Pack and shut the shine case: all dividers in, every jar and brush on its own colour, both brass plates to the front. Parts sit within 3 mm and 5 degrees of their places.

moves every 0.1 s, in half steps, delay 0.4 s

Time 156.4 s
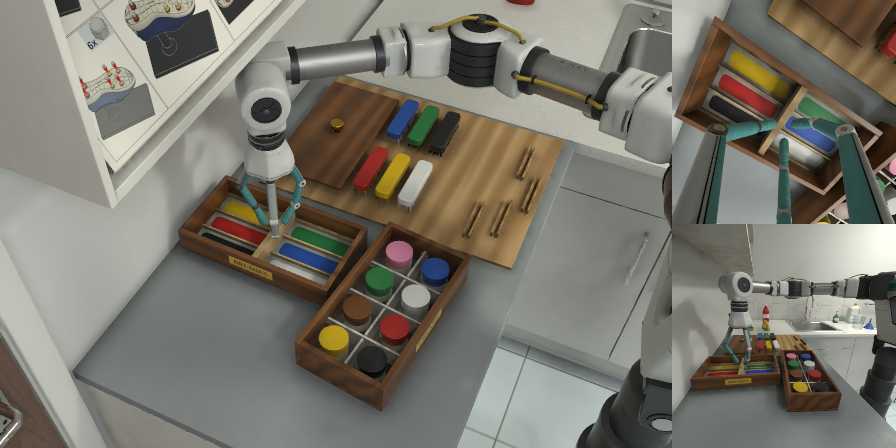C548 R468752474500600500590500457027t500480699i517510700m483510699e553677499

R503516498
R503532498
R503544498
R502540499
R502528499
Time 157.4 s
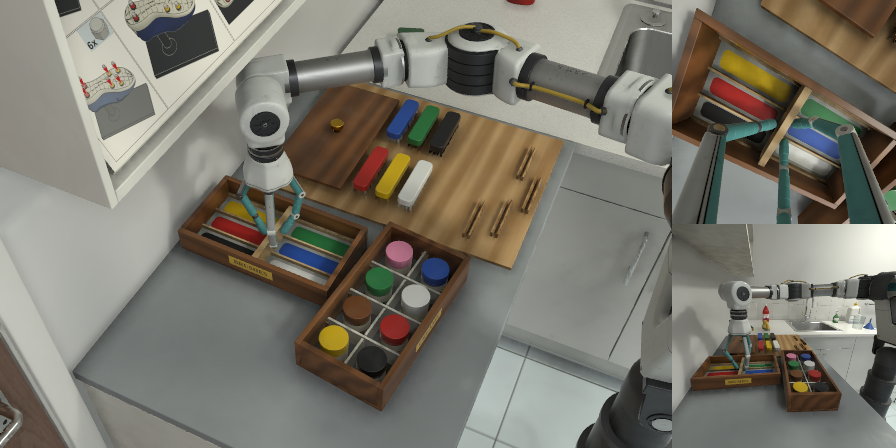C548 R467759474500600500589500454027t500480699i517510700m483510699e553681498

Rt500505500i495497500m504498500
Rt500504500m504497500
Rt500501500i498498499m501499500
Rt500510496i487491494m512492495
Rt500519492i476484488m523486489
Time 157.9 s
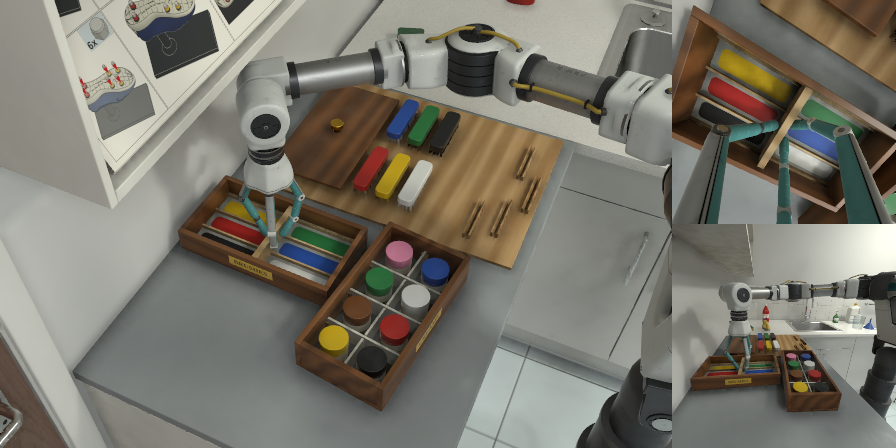C548 R467760474500600500589500454019t500484699i513508700m486509699e553681498

Rt500522491i476483488m524484488
Rt500522491i484484491m516485491
Rt500519493i486484492m513485493
Ri487484493m512485493
Rt500518493i488483493m511485493
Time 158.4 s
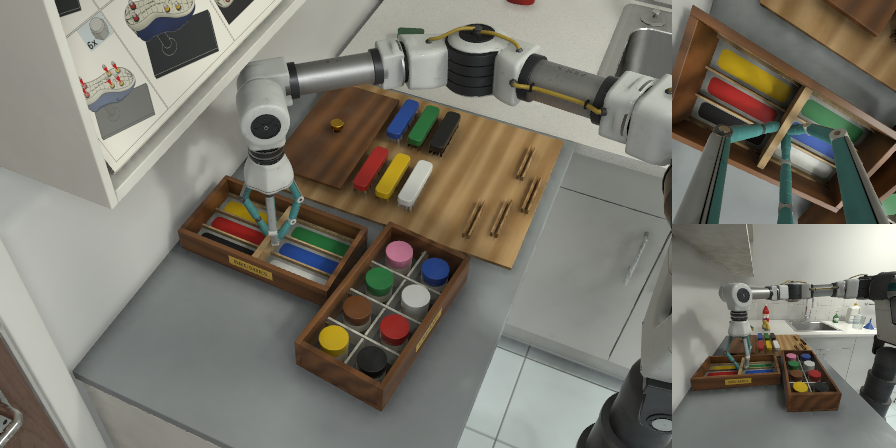C548 R467760474500600500589500454007t500487699i504507697m495507697e553681498

Ri489483493m510485494
Ri490483493m509485494
Ri491484494
Rm509485494
R501494497i491483493
hold
Rt500520493i491482494m508484495
hold
Rt500522492i491482493m508484494
Rt500521492i493483494m507485494
Rt500520493i495484495m504486495
R503488498t500519493i497486496m502487496
R503478498t500518493
R502456496
R502432496t500519493m503487496
R505406494500498500500t500521492i495485495m505486496
R512390489500492500500t500522492i495484495m505486495
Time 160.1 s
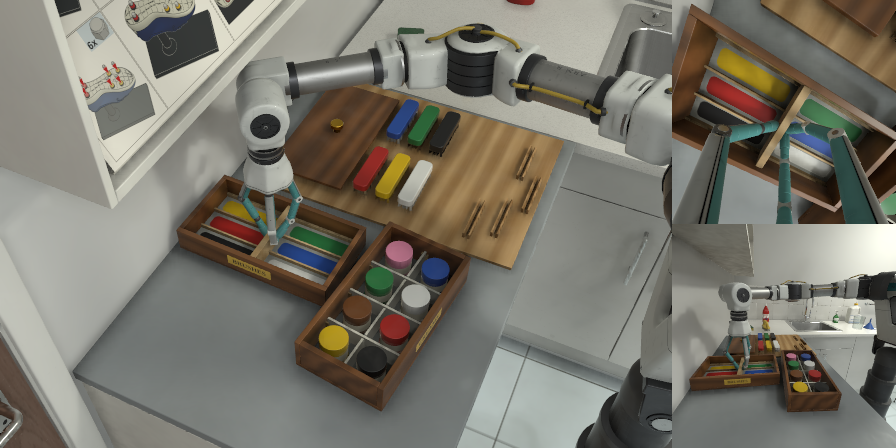C548 R467760474500600500589500454006t500485699i505504698m494504698e553681498

R524398479500482500500m505485495
R540426467500468500500
R553458456500458500500m505486496
R559478452500452500500
R560488449500450500500
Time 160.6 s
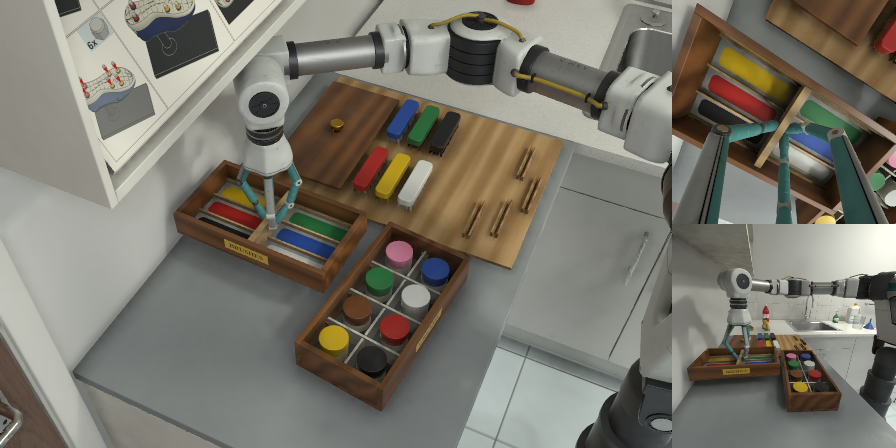C548 R467747474500600500590500455006t500485699i504504698m494504697e553675499

R561492451500450500500i496485496m504487496e523498523
R562494450500450500500e522496521
R562494450502450499500
R562494450502450499500t500521492i497486496m503488496
R561494448500450500500
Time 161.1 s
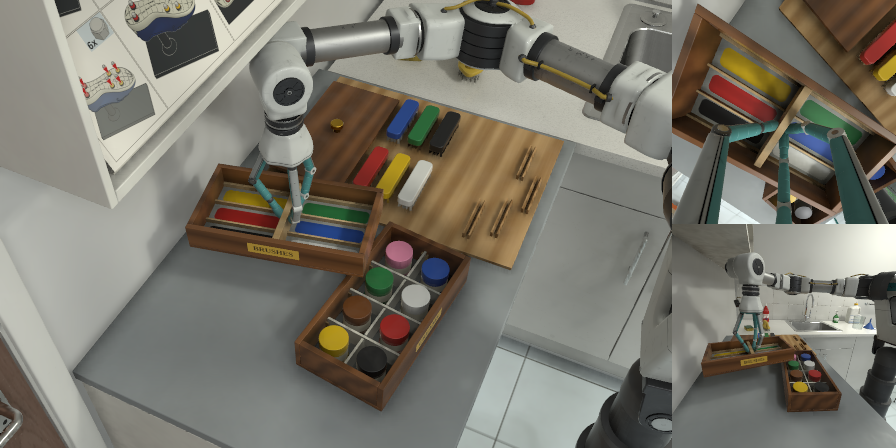C548 R477738466500600500598500482006t500484699i504504698m494503698e558671504

R561494451499448498500t500520493i498487497
R562494450499448498500i498487496
R562494450499450498500
R561494448500450500500
R560494449500450500500
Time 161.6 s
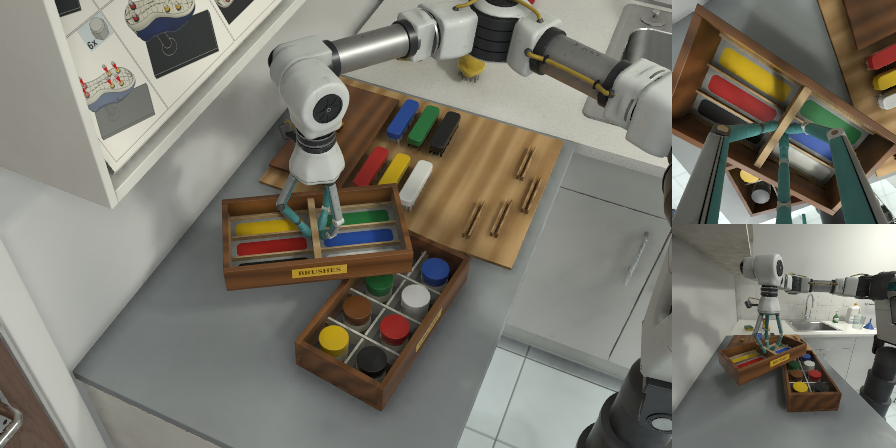C548 R489738456499600501598500518006t500484699i504504698m494504698e562671508

R561496451500450500500t500522492i496486496m504487496
R561498451500450500500
R561500451499450498500
R556502454499454498500
R549504459499460498500
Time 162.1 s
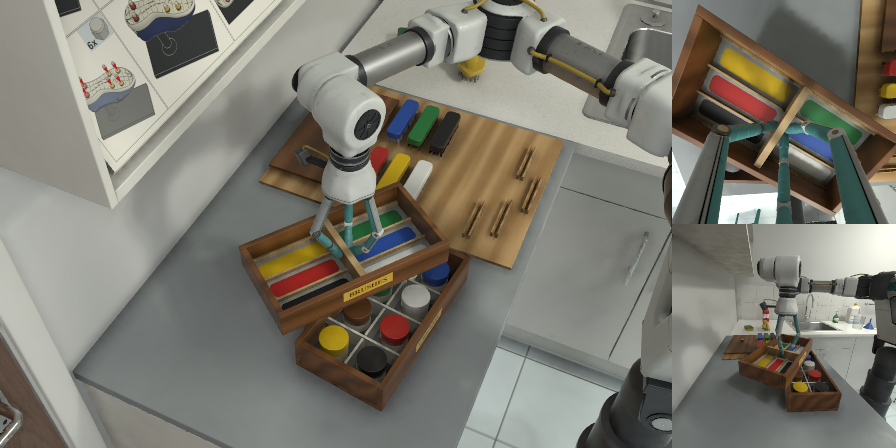C548 R501738446499600500586500552007t500484699i505504698m494504698e563671509

R539504465500468500500
R531502474500476500500
R519498482500484500500
R512496489
hold
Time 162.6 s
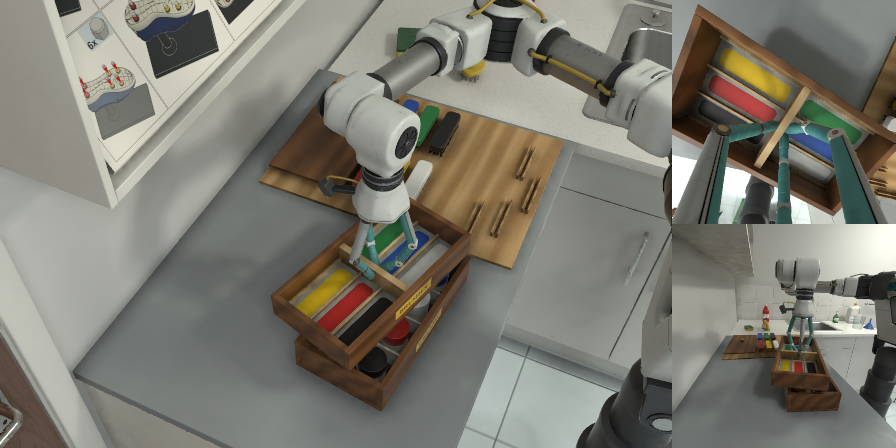C548 R513739437500600500564500577006t500485699i505504698m494504698e564672509

hold
hold
R503498498500498500500
R504502499499496503500
R504504499498494504500
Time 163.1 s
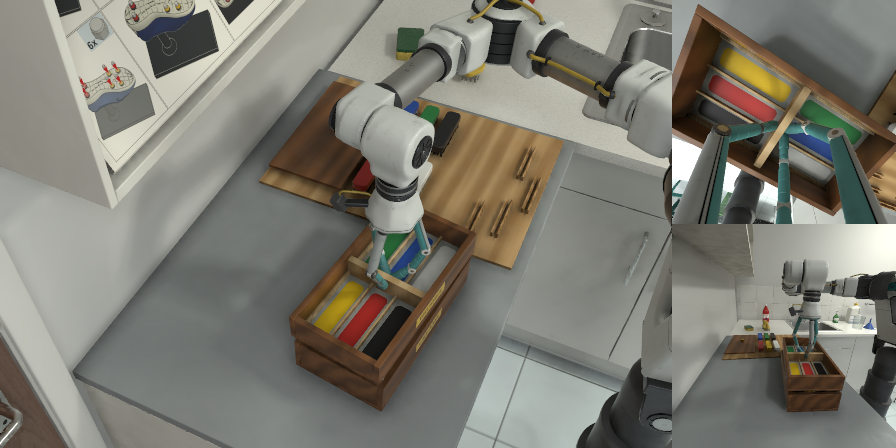C548 R517740434500600500554500584006t500485699i505504698m494504698e563673509

R504504499499494506500
hold
R503498498
hold
hold
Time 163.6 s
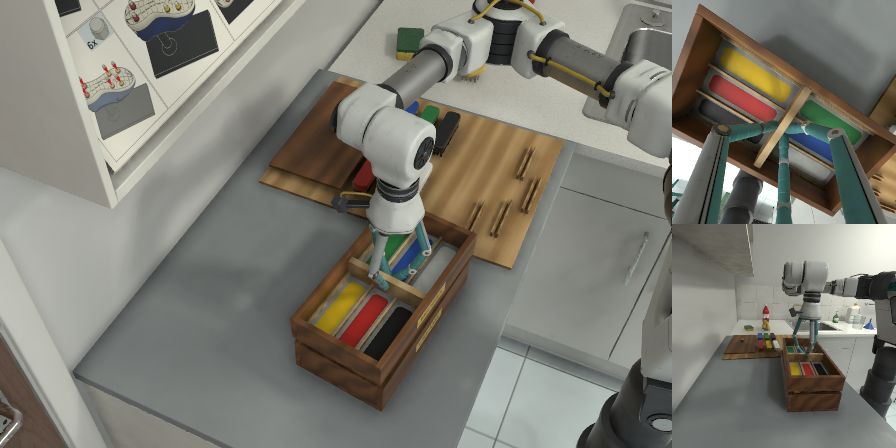C548 R517741434499600499553501585006t500485699i504504698m494504698e564674510

hold
hold
hold
hold
R502496496
